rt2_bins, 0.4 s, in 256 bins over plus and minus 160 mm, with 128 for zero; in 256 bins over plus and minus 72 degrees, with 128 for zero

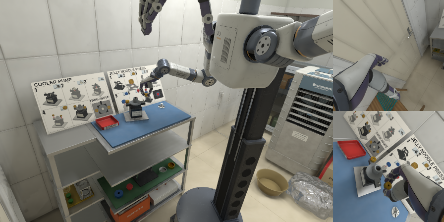R 391 -403 174, 0 -1 -100, 79 -61 1, 18, tips 14 31 123, 23 63 124, 6 65 125, -10 43 56, -22 42 51. L 443 399 646, 0 0 -100, -100 0 0, 96, tips 15 12 123, 21 -106 124, 4 -106 125, -13 -107 122, -28 -104 102. Camera 548 763 676, -22 -86 -47, -97 22 6

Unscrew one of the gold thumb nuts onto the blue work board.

0 100 125 103 128 128 101 246 128 128 128 128 128 128 128 128 128 128 128 128 128 128 128 128 128 128 128 128 128 0 128 128 128 128 128 128 128 128 128 128 128 128 128 128 128
